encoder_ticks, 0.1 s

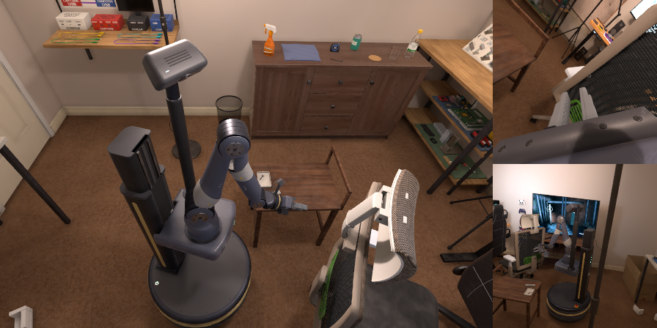R joints -24 26 133 3 -44 -63, 457 164 814, 85 33 -41, 51 -31 80, 20. Torso joints 335. Base. Camera 369 -525 1783, -16 65 -74, 96 27 4
1780,2343,3559,2087,1542,1332,20,335,0,0,2048

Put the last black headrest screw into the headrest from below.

1705,2340,3562,2079,1622,1157,20,335,0,0,2048
